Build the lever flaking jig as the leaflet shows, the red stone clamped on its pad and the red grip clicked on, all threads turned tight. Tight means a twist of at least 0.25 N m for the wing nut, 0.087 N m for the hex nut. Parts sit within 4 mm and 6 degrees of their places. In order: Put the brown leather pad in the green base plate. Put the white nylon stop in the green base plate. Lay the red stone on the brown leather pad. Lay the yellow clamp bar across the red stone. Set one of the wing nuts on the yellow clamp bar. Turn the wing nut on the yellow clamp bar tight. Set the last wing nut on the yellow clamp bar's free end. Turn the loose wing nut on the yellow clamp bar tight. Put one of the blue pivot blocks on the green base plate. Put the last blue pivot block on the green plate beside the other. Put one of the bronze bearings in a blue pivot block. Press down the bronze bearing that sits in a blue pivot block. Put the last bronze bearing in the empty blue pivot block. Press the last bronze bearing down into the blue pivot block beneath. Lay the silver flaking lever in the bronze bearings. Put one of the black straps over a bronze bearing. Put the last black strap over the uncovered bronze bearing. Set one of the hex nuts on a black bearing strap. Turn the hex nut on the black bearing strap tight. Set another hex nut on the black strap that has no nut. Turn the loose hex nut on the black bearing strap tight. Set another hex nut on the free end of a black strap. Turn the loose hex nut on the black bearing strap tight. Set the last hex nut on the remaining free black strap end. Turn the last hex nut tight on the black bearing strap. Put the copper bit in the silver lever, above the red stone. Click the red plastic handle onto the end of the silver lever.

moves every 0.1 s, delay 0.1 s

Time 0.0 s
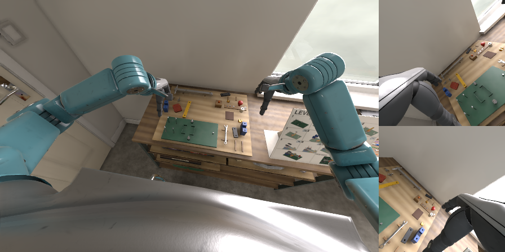C558 R572595339500600500516500599096t515488623i521606624m504606625e605584264 L475597338500600500484500401096t515512623i521394624m504394625e403572299

hold
R502500498500499500500 L496500500500501500500
R504500494500497500500 L490499500500503500500
R509499486500494500500 L478498501500506500500
R515499477500491500500 L465498501500509500500
R520499469500488500500 L454498501500512500500
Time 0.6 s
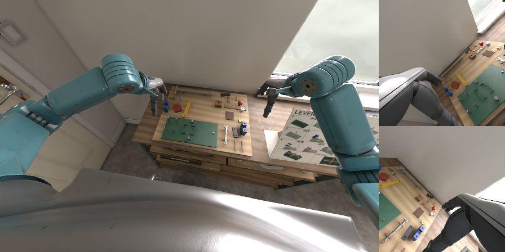C558 R575595334500600500508500600096t515488623i521606624m504606625e611584258 L466597339500600500476500403096t515512623i521394624m504394625e393569293

R524500464500486500500 L448497501500514500500
R525499464500486500500 L448496502500514500500
R522499468499487500500 L451496502500513500500
R517500476499490500500 L461497502500510500500
R511500484500493500500 L474498502500507500500
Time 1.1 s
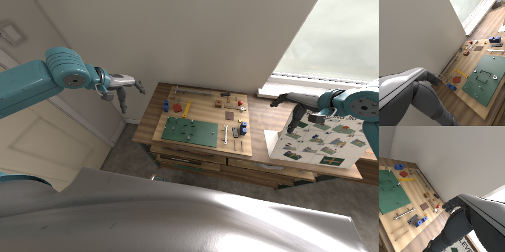C557 R586595318500600500486500599096t515488623i521606624m504606625e622579240 L443595339500600500455500411096t515512623i521394624m504394625e375554276

R506500492 L487499502
R502500497499499501500 L495500501
hold
hold
hold
